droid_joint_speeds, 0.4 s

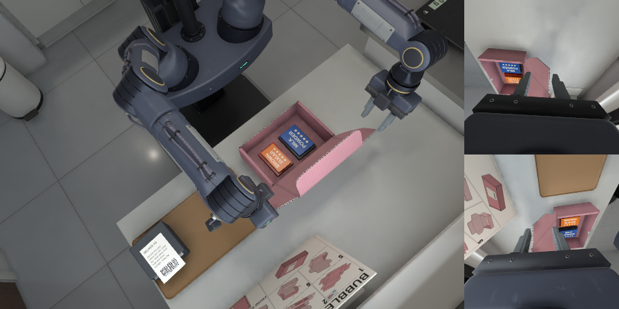R joints 3 52 8 38 -9 90 -86, 641 -214 210, 0 30 -95, -100 4 1, 44. L joints -13 56 -21 40 15 86 -90, 649 137 200, 1 -31 -95, 100 1 1, 44. Torso joints 480. Base. Camera 821 -305 1051, -37 12 -92, 61 78 -14

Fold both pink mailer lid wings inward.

[0.00, 0.11, 0.01, -0.16, 0.00, 0.06, -0.09, 0.60, 0.00, 0.00, 0.00, 0.01, 0.00, 0.00, 0.00, 0.60, 0.000, 0.000, 0.000, 0.000]
